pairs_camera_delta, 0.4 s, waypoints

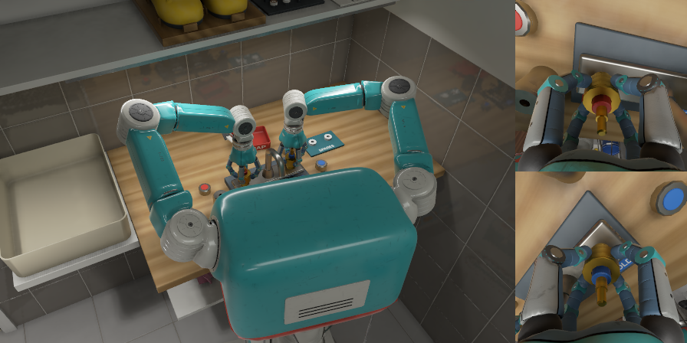R 111 -42 1414, 1 71 71, 42 64 -64, 35, tips 0 -24 123, 24 0 123, 0 25 123, -24 0 123. L -42 11 1361, 1 71 70, 13 -70 71, 35, tips 0 24 123, 24 0 123, 0 -24 123, -25 0 123. Base. Camera 1857, 0 -71 -70

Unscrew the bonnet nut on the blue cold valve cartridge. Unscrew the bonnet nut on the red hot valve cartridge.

R: position x=+0 y=-1 z=-1 rotation rx=-0.8 ry=-38.9 rz=-38.7 grip=-14 thumb thumb_x=+0 thumb_y=+15 thumb_z=-7 index index_x=-22 index_y=+0 index_z=-11 middle middle_x=+0 middle_y=-23 middle_z=-12 ring ring_x=+22 ring_y=+0 ring_z=-11 | L: position x=+0 y=-1 z=-1 rotation rx=-0.3 ry=-37.5 rz=-37.0 grip=-15 thumb thumb_x=+0 thumb_y=-15 thumb_z=-7 index index_x=-22 index_y=+0 index_z=-11 middle middle_x=+0 middle_y=+22 middle_z=-10 ring ring_x=+22 ring_y=+0 ring_z=-10 | base forward=+0 left=+0 turn_left=+0.0
